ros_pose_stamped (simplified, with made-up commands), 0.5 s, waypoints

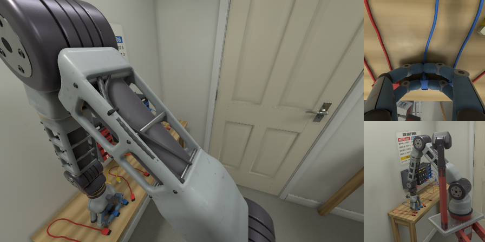R 663 181 818, -6 -4 -100, 55 -84 0, 0, tips 18 -8 130, 18 6 130, -18 14 129, -18 -14 130. Base. Camera 276 132 1414, 65 -56 -51, -65 -76 0
pose: {position: {x: 0.6626, y: 0.1806, z: 0.8182}, orientation: {x: 0.957, y: 0.287, z: -0.035, w: 0.010}}
gripper: {position: 0.0000}
thumb: {thumb_x: 0.0183, thumb_y: -0.0078, thumb_z: 0.1300}
index: {index_x: 0.0184, index_y: 0.0057, index_z: 0.1300}
middle: {middle_x: -0.0184, middle_y: 0.0137, middle_z: 0.1293}
ring: {ring_x: -0.0184, ring_y: -0.0141, ring_z: 0.1299}
base: {forward: 0.0000, left: 0.0000, turn_left: 0.000}

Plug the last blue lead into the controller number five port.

pose: {position: {x: 0.6626, y: 0.1806, z: 0.8362}, orientation: {x: 0.957, y: 0.287, z: -0.036, w: 0.010}}
thumb: {thumb_x: 0.0183, thumb_y: 0.0092, thumb_z: 0.1173}
index: {index_x: 0.0184, index_y: -0.0200, index_z: 0.1085}
middle: {middle_x: -0.0184, middle_y: -0.0113, middle_z: 0.1118}
ring: {ring_x: -0.0184, ring_y: 0.0117, ring_z: 0.1110}
base: {forward: 0.0001, left: 0.0001, turn_left: 0.000}
